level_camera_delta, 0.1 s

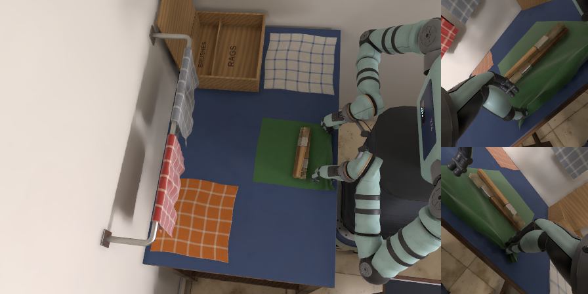R 264 1343 605, 1 100 -1, -99 1 12, 0, tips 12 34 106, 20 41 105, 3 42 107. L 232 1337 428, 1 100 0, 99 -1 -13, 36, tips 13 -15 105, 18 -63 106, 3 -64 105. Base. Camera 1364, -8 92 38, 100 9 0

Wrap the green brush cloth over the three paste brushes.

R500500500t502518495i497491496m501494497 L500509500500500500501t500500500i500499500m500500500 B500500500
